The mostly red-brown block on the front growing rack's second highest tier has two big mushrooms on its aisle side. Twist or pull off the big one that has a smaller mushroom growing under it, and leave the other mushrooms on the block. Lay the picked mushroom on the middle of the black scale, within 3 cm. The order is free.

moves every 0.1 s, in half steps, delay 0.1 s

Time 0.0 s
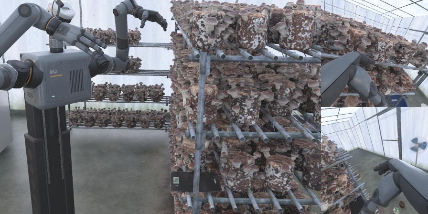C517 R441544563564563544559496420096t517487622i529606624m506607625r482607621e333575541 L491534701517556419402509485096t517513622i529394624m506393625r482393621e444596763

hold
R500502500 L500502500
R500510500e500510500 L500510500e500510500
R500522500e500522500 L500522500e500522500
R500532500e500534500 L500532500e500532500
R500542500e498540501 L500540500e500540500
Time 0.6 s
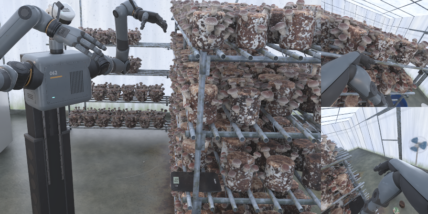C517 R441547563564563544559496420096t517487622i529606624m506607625r482607621e332580541 L491537701518556419402509485096t517513622i529394624m506393625r482393621e443601763

R500550500e496546501 L500548500e497550499
R500544500e498542501 L500546500e497546499
R500540500e498540501 L500542500e498542501
R500542500e500542500 L500542500e500540500
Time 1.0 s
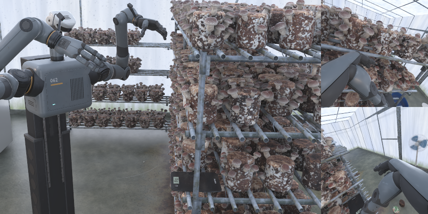C517 R441557563564563544559496420096t517487622i529606624m506607625r482607621e332589541 L491547701518556419402509485096t517513622i529394624m506393625r482393621e443611763

R500542500e500542500 L500540500e500540500
R500538500e500538500 L500538500e500538500
R500536500e500536500 L500536500e500536500
R498534501e500536500 L498534501e500536500
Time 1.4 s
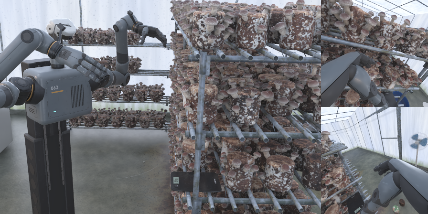C517 R441566563564563544559496420096t517487622i529606624m506607625r482607621e332598541 L491556701518556419402509485096t517513622i529394624m506393625r482393621e443620763

R498534501e500534500 L498534501e500536500
R500532500e500534500 L500532500e500532500
R500534500e500532500 L500534500e500532500
R500534500e500534500 L500534500e500534500
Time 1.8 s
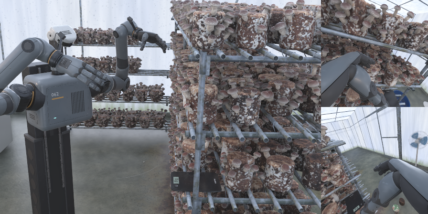C517 R441574563564563544559496420096t517487622i529606624m506607625r482607621e332605541 L491563701518556419402509485096t517513622i529394624m506393625r482393621e443627763

R500534500e500534500 L500534500e500534500
R500532500e500534500 L500532500e500532500
R500532500e500532500 L500532500e500532500
R500532500e500532500 L500532500e500532500
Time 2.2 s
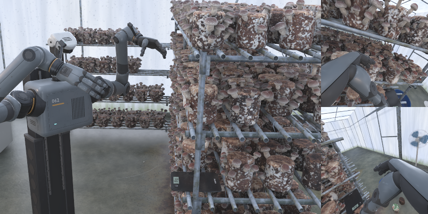C517 R441581563564563544559496420096t517487622i529606624m506607625r482607621e332613541 L491571701518556419402509485096t517513622i529394624m506393625r482393621e443634763

R500532500e500532500 L500532500e500532500
R500530500e502532499 L500530500e503530501
R500536500e500538500 L500536500e503536501
R500540500e502542499 L500540500e502540499
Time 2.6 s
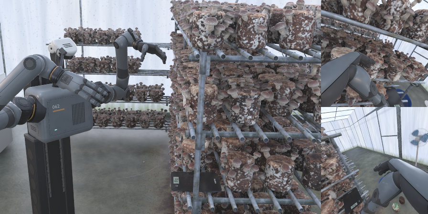C517 R441588563564563544559496420096t517487622i529606624m506607625r482607621e332620541 L491578701518556419402509485096t517513622i529394624m506393625r482393621e443642763

R500534500e502536499 L500534500e502534499
R500522500e504528499 L500524500e504524501
R500512500e502516499 L500512500
Re502506499
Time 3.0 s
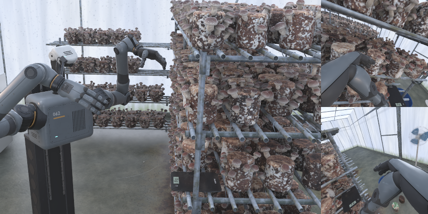C517 R441595563564563544559496420096t517487622i529606624m506607625r482607621e333627541 L491585701517556419402509485096t517513622i529394624m506393625r482393621e444647763

hold
L498502501
hold
hold
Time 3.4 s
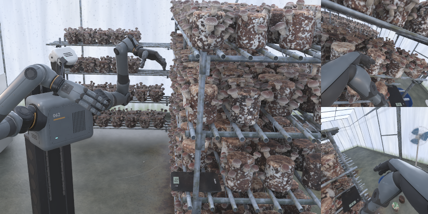C517 R441595563564563544559496420096t517487622i529606624m506607625r482607621e333627541 L491585701518556419402509485096t517513622i529394624m506393625r482393621e444648763

Rm500499500
Rm500485500r501492501
Rm500453486r503463497
Ri500499500m500444466r505437472
Rm500456454r504445451
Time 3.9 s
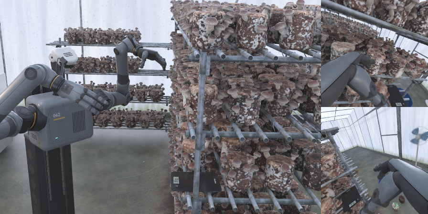C517 R441595563564563544559496420081t517487622i529606624m506564612r485570617e333627541 L491585701518556419402509485096t517513622i529394624m506393625r482393621e444648763

Rm500480463r502470454
Rr500493473
hold
Rr500500494
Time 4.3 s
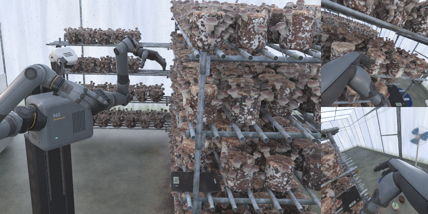C517 R441595563564563544559496420071t517487622i529605624m506544576r487540571e333627541 L491585701518556419402509485096t517513622i529394624m506393625r482393621e444648763

R509500503504502499500t500505502i499490502 L501498489501504497500
R526502508508504499500t500511502i498484502 L502496472504510492500
R547502514514506498500i499485501 L504494448509516489500
R564502517522510495500t500510501i499489500 L508492426512522486500
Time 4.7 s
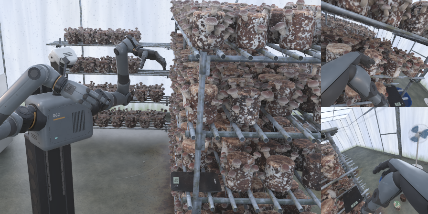C517 R447595565566559546557500418055t517496624i528591625m506544575r487540567e338626540 L491584695515558420401515492096t517513622i529394623m506393625r482393621e446646762

R576500520526512496500t500511500i499490500 L510488413513526481500
R577498524524512496500t500510500i499489500 L510486408515526481500
R576496526524512496500t500510500i499489500 L510484408519524479500
R573494525526512496500t500510500i500496500 L510482406520522479500
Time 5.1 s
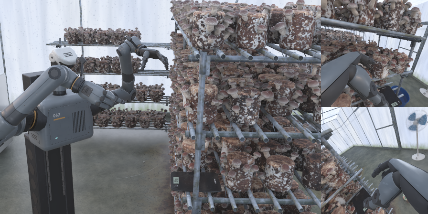C517 R464594570572548551550515415037t517507624i526578625m506544575r487540567e353624540 L493581675509566425405529514096t517513622i529394623m506393625r482393621e454637760

R573494525526512496500t500509500i500495500 L512482401522518478500
R573492525524512496500t500508500 L515482396525514479500e539420471
R575490524525512498500t500500499i500494499 L517484396525508481500e540414460
R575490524525512498500t501518496i498478494m500500497r500500498 L519486397527506481500
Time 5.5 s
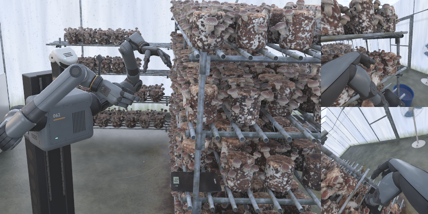C517 R481592575577536552543531415026t517516624i526573625m506544575r487540567e368621542 L496578653512578438413538531096t517513622i529394623m506393625r482393621e464619752

R573492525525512498500t500502500i500500499m500500499r500501500 L522488398529502480500
R573492525527512498500t500511498i499493498m500500499r500500499 L524494400530498482500
R575494524527510500500t499495502i501512503m500500501r500500501 L526498399530496482500
R575496524525510500500t500496501m500500501 L526500399530496482500
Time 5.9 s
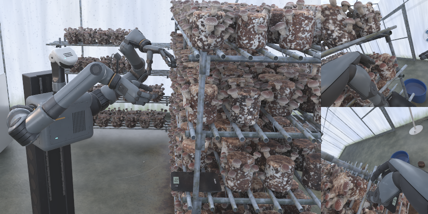C517 R498590580581525552537547420013t517525623i525565623m506544574r487540566e383618549 L501577632524587457419542540096t517513622i529394623m506393625r482393621e473602735

R568496522523510499500 L524504406528494483500
R557496520521508500500 L521506422522494484500
R542496514516504499500t500499500 L515506441517496488500
R530498509512504498500 L510504459511498490500
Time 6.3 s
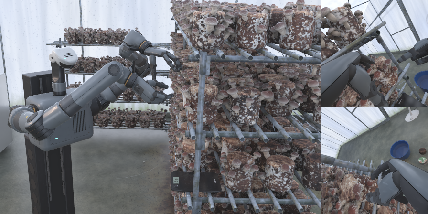C517 R511589584584517551533559426022t517520624i526573625m506544575r487540567e393616555 L506578614535590475422543545096t517513622i529394623m506393625r482393621e476592718

R517498507506502500500 L505502475506498494500
R506500504
R501500502 L499498498
hold
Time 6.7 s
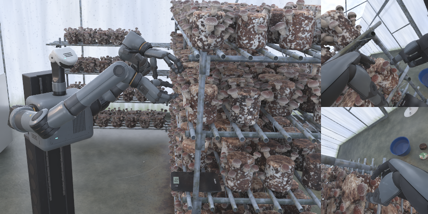C517 R513589585585516551532561428022t517520624i526573625m506544575r487540567e395616557 L507578611538590478422544546096t517513622i529394623m506393625r482393621e476590714

hold
R504500501 L511502490
R509500503 L527506479501502497500
R516500510 L541508466503504497500
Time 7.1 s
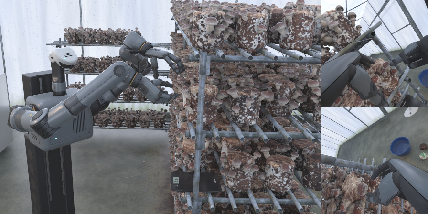C517 R514589585585516551532561428022t517520624i526573625m506544575r487540567e395615558 L509579609538590478423544546096t517513622i529394623m506393625r482393621e476590712

R521500512 L552510458503504497500
R523500512 L557514461503504495500e500492473
R523502514 L557518469e501496479
R521502514 L552522485e504502492
